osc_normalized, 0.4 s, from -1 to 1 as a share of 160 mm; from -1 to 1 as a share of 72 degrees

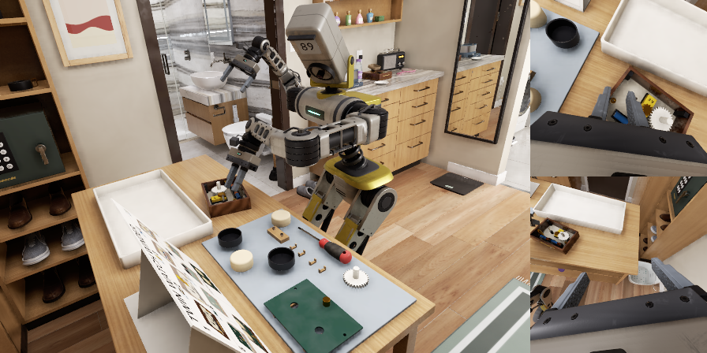R 266 -392 1155, 73 7 -67, 38 -86 33, 110. L 465 42 911, 60 18 -78, 31 -95 1, 28. Base. Camera 751 995 1408, -36 -83 -43, -90 43 -8

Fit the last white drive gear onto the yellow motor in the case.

[0.000, 0.000, 0.000, 0.000, 0.000, 0.000, -1.00, -0.082, 0.624, -0.004, 0.001, 0.004, 0.050, 0.49, 0.000, 0.000, 0.000]
